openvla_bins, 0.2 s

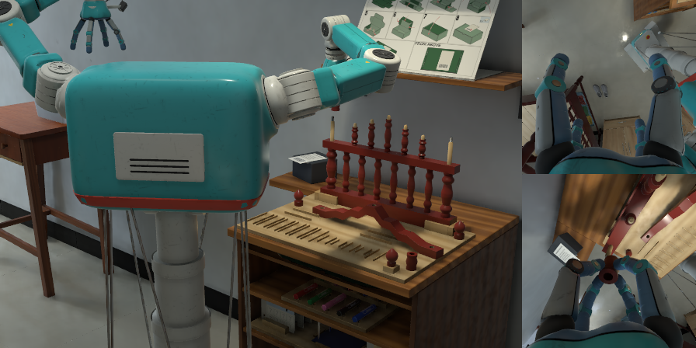R 223 -224 2092, 5 90 42, -84 26 -48, 21, tips 0 -17 123, 17 0 123, 0 18 123, -17 0 123. L -462 -362 1986, 1 96 30, 99 2 -11, 126, tips 0 73 123, 73 0 123, 0 -73 123, -73 0 123. Base. Camera 746, -1 -95 -30

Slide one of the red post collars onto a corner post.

125 134 138 128 128 128 14 128 128 128 128 128 128 128 128 128 128 128 128 128 128 128 128 128 128 255 128 128 128 128 128 128 128 128 128 128 128 128 128 128 128
